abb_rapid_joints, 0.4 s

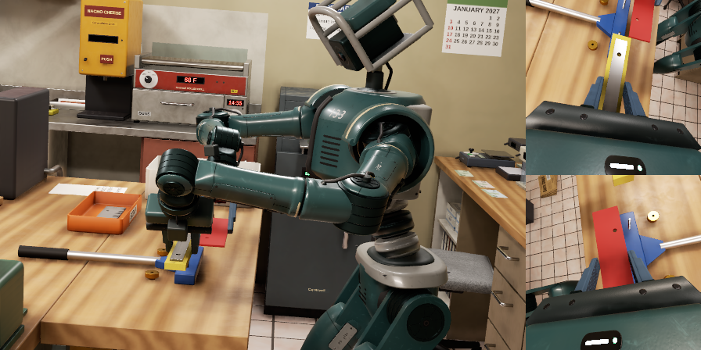R joints 81 19 -87 112 -108 53 15, 375 125 89, 10 65 -75, 99 -16 0, 51. L joints 65 66 -56 77 -61 98 -86, 458 353 108, -11 -64 -76, -99 17 1, 35. Torso joints 384. Base. Camera 565 1830 518, -16 -97 -18, -99 15 7
T_ROB_R: MoveAbsJ [81.0,18.9,-87.4,111.8,-107.6,52.8,15.0], vmax, fine, tool0;
T_ROB_R: g_MoveTo 50.9;
T_ROB_L: MoveAbsJ [64.5,65.7,-55.7,76.8,-61.3,98.0,-86.3], vmax, fine, tool0;
T_ROB_L: g_MoveTo 34.6;
Set_torso [384.4];
Set_base [0.0,0.0,0.0];

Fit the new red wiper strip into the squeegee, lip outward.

T_ROB_R: MoveAbsJ [81.7,13.7,-88.1,107.9,-108.7,52.4,17.1], vmax, fine, tool0;
T_ROB_R: g_MoveTo 41.1;
T_ROB_L: MoveAbsJ [64.6,65.7,-55.6,76.8,-61.1,98.1,-86.2], vmax, fine, tool0;
T_ROB_L: g_MoveTo 24.9;
Set_torso [383.4];
Set_base [-0.3,-0.2,0.0];
